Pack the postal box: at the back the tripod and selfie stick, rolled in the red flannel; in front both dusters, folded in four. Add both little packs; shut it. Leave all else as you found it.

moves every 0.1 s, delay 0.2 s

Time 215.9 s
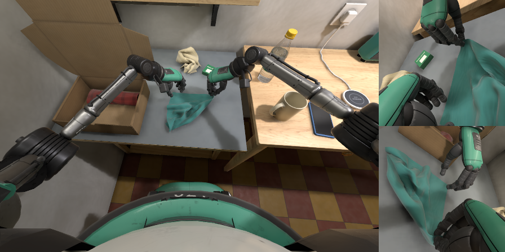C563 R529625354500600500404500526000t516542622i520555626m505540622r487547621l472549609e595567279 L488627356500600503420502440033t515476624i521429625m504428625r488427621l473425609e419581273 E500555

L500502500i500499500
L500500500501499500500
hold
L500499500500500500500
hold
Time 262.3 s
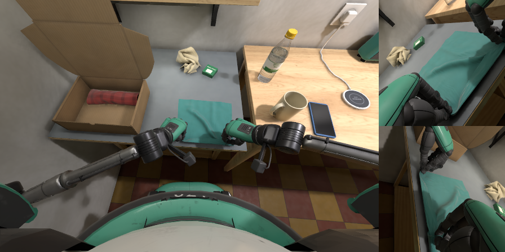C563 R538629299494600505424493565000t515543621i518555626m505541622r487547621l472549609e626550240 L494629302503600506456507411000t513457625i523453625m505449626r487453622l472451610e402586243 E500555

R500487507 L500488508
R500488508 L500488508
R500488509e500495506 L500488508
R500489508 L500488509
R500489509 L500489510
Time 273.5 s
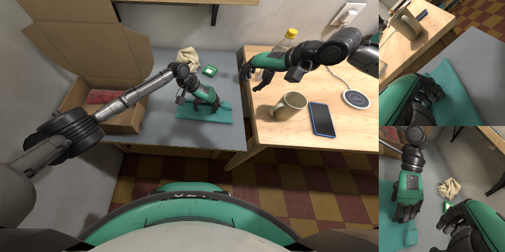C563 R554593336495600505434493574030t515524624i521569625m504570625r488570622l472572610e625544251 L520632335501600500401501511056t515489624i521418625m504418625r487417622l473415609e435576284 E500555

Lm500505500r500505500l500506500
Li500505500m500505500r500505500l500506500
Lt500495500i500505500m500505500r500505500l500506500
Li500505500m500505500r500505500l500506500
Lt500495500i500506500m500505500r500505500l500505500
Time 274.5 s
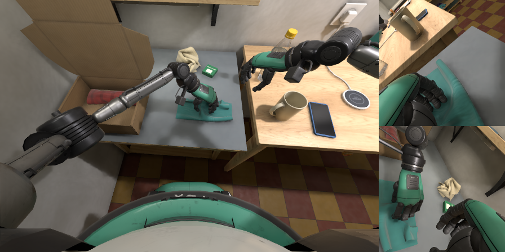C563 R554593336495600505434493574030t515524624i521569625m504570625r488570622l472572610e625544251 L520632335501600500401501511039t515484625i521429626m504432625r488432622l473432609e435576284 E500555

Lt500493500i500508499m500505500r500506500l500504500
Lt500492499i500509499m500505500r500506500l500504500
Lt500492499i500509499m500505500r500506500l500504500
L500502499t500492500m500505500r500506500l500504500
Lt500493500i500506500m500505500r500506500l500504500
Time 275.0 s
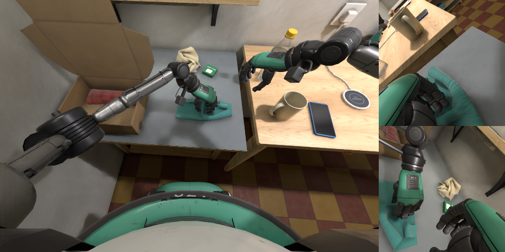C563 R554593336495600505434493574030t515524624i521569625m504570625r488570622l472572610e625544251 L519632335501600500401501511024t515478625i521439626m504439625r488441622l473439609e435576284 E500555

Lt500493500i500506500m500505500r500506500l500504500
Lt500491500i500506500m500505500r500506500l500504500
Lt501491499i500507499m500506500r500506499l500505500
Lt501491499i500507498m500506500l500505500
L500503500t501496499m500506500l500505500
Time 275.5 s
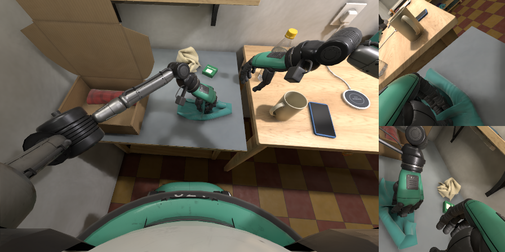C563 R554593336495600505434493574030t515524624i521569625m504570625r488570622l472572610e625544251 L520632335501600500401501511009t514471625i521447626m504447626r487450622l473445609e435576284 E500555

Lt501490498i500504499m500501499r500501500
L500502500t502479493i499508497m500503497
Lt503469488i498513494m501505496
Lt503469487i498515493m501507496
Lt503469487i497516493
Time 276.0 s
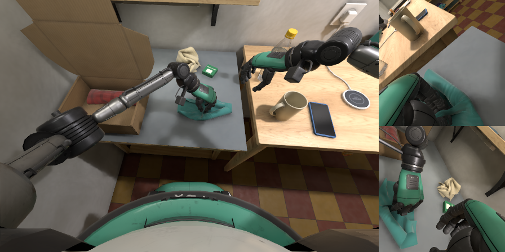C563 R554593336495600505434493574030t515524624i521569625m504570625r488570622l472572610e625544251 L519632335501600500401501511000t515465625i521452625m504451625r487453621l472451609e435576284 E500555

Lm500508496
hold
L500502499t503468486
Li497517492
Lm502507497
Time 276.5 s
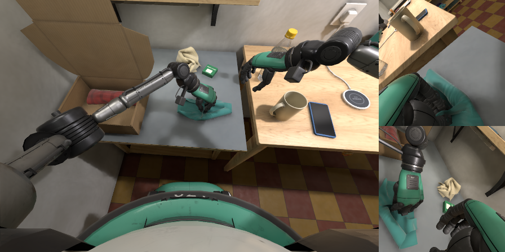C563 R554593336495600505434493574030t515524624i521569625m504570625r488570622l472572610e625544251 L519632335501600500401501511000t515465625i522452625m503452624r487453621l472451609e435576284 E500555

L500503499
hold
L500502499
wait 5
L500503500
hold
L500502499
hold
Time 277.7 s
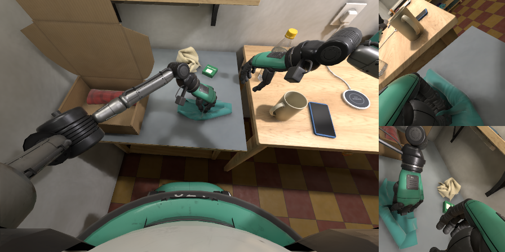C563 R554593336495600505434493574030t515524624i521569625m504570625r488570622l472572610e625544251 L520632335501600500401501511000t515464625i522451625m504452625r487453621l472451609e435576284 E500555

hold
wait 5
Lt503472488i498513494m501504497r500497501l499498501
Lt501490495i499498499m500491500r499489501l498491501
L499503500t500511499i500482501m500476502r499480501l498480501
Lt500519500i500478501m500475501r500479500l500475500
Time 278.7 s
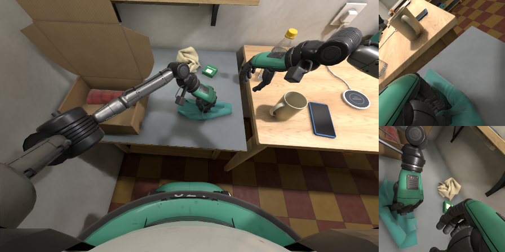C563 R554593336495600505434493574030t515524624i521569625m504570625r488570622l472572610e625544251 L520632335501600500401501511000t515464625i521451625m504452625r487452622l472450610e435576284 E500555

L500502500t500522501i500478500m500479500l501482499
Lt500517500i500477499m500483499r501491499
Lt500511500i500481498m500489499r501493499l501496499
Li500486499
Li500497500m500502501r500497500
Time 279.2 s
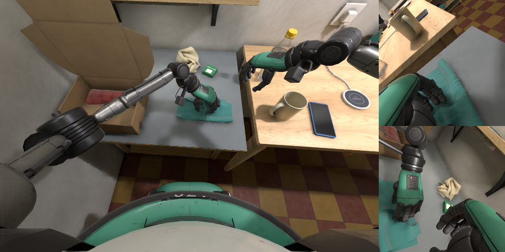C563 R554593336495600505434493574030t515524624i521569625m504570625r488570622l472572610e625544251 L520633335501600500401501511043t515481624i521424624m504422624r487428622l472425609e435577284 E500555

Lt501492500i500505501m500501501
Lt502480497i500513500m500504500
Lt503470493i500516499m500506499
Lt502472493i500514499m500507499
L499501500t501487496m500506499r500503500l500503500
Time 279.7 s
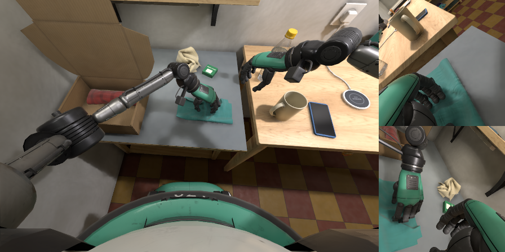C563 R554593336495600505434493574030t515524624i521569625m504570625r488570622l472572610e625544251 L520633335501600500401501511036t516473623i521424624m504421625r488424622l472423609e435577284 E500555

L498501500t499501502i500503500m500505500r500506500l500505500
L497501500t498528507i500490502m500499502r500499500l500499500
Li501488502m500497502
L498501500i501487502r500496500
Lt499511501i501491501m500497501
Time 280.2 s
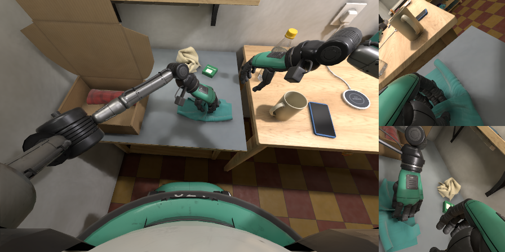C563 R554593336495600505434493574030t515524624i521569625m504570625r488570622l472572610e625544251 L519633335501600500401501511024t516468623i521431624m504427625r488427622l472424609e435577284 E500555

L498502500t500508501
Lt500507500i500496500
Lt500506500i500498500
L498503500m499499500
Li500501500
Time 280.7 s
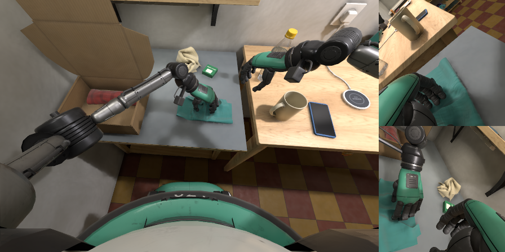C563 R554593336495600505434493574030t515524624i521569625m504570625r488570622l472572610e625544251 L519632335501600500401501511044t515482624i521420626m504424626r487424622l472422609e434577284 E500555

L498502500
Li499503500
L498503500
Lt501502501i499504500
Lt501501501i500504500
L498502501m501500500
Li500504499
Lt501501500m501501500
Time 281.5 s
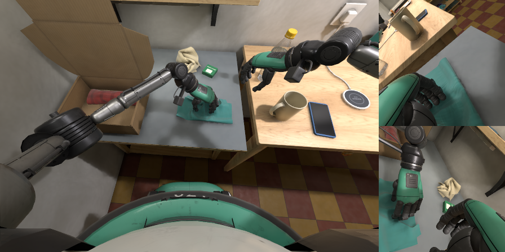C563 R554593336495600505434493574030t515524624i521569625m504570625r488570622l472572610e625544251 L518632335501600500401501511045t515483625i521423626m503424626r487424622l472422609e434577284 E500555

Lm500501500
Li500499500
Lm500501500
L500497500501500500500t500508500i500492500m500495500r500494500l500494500
L499492498502499500500t500515500i500487501m500488500r500489500l500489500
L499489497503499499500t500515500i500486501m500486500r500487500l500488500
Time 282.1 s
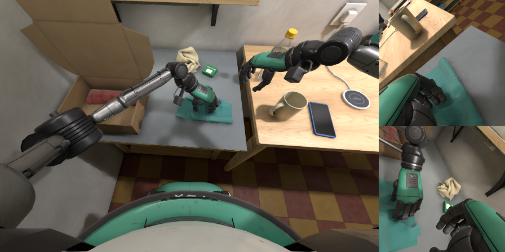C563 R554593336495600505434493574030t515524624i521569625m504570625r488570622l472572610e625544251 L518632335501600500401501511043t515482624i521426625m504424625r487424622l472422609e434577284 E500555

L499490496503499499500t500508500i500491500m500491500
L500493494504498500500t500502500
L500497491505497500500t500499500l500499500
L501498487505497499500
L501499484505497499500
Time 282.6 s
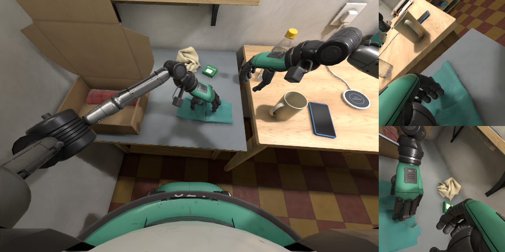C563 R554593336495600505434493574030t515524624i521569625m504570625r488570622l472572610e625544251 L518628334501600506400501509072t515497625i521411625m504410626r487410622l473411609e430577282 E500555

L501499484505497499500
L500500485505497500500
L500501490504498500500
L500504494
L500507497
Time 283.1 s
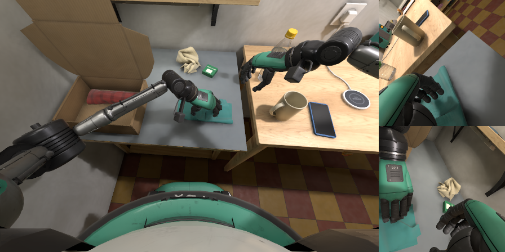C563 R554593336495600505434493574030t515524624i521569625m504570625r488570622l472572610e625544251 L518628327502599516400501503071t515496625i521410625m504410626r487410622l472408608e423579277 E500555

L500511498
L500510498
L500505499
hold
hold
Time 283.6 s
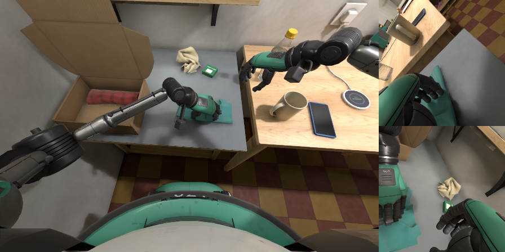C563 R554593336495600505434493574030t515524624i521569625m504570625r488570622l472572610e625544250 L518631325502599517400502502071t515496625i521410625m504410626r487410622l472408608e422581275 E500555

hold
L499501500i501501500
L499502500
L500502500
L500502500
L500502500
hold
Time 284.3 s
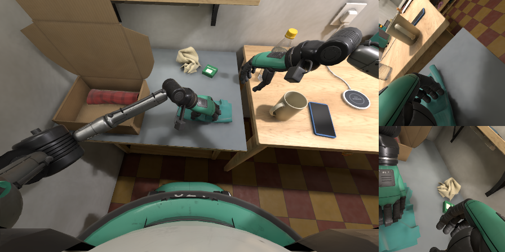C563 R554593336495600505434493574030t515524624i521569625m504570625r488570622l472572610e625544251 L518632325502598517400502502070t515496625i521411625m504410626r487410622l472408608e422581275 E500555

L500502500
Lt500499500i500499501
hold
L500503500i500499500
L500503500i500498500r500502500l500501500
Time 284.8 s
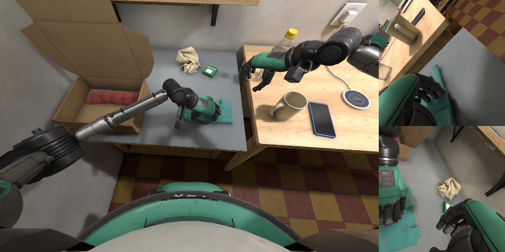C563 R554593336495600505434493574030t515524624i521569625m504570625r488570622l472572610e625544251 L518632325502599517400502502071t515496625i521411626m504410626r487410622l472408608e423581275 E500555

Lt500494500i500501499m500502499r500505500l500505501
Lt501489500i500504500m500503499
Lt501488500i500505500m500503500
Lt501490500i500504500m500503500r500503500l500503500
Lt501494500r500504500l500503500
Lt501496500i500503500m500503500r500504500l500504500
